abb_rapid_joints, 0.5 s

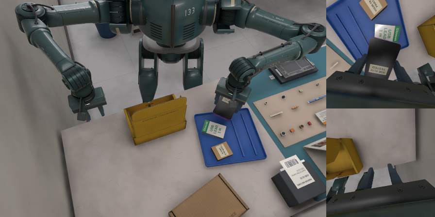R joints 121 55 -118 103 -74 84 23, 454 -281 143, 1 0 -100, 35 -94 0, 40. L joints 99 56 -93 120 96 -91 36, 390 213 109, 0 0 -100, -47 -88 0, 74. Torso joints 307. Base. Camera 864 -18 865, -52 -2 -86, -2 100 -1
T_ROB_R: MoveAbsJ [120.9,54.5,-117.9,102.7,-73.7,84.3,22.8], vmax, fine, tool0;
T_ROB_R: g_MoveTo 40.0;
T_ROB_L: MoveAbsJ [98.7,55.6,-93.2,119.7,96.0,-91.1,36.1], vmax, fine, tool0;
T_ROB_L: g_MoveTo 73.5;
Set_torso [306.6];
Set_base [0.0,0.0,0.0];

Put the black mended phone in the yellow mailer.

T_ROB_L: MoveAbsJ [100.1,43.5,-91.1,130.4,99.1,-89.8,27.7], vmax, fine, tool0;
T_ROB_L: g_MoveTo 65.4;
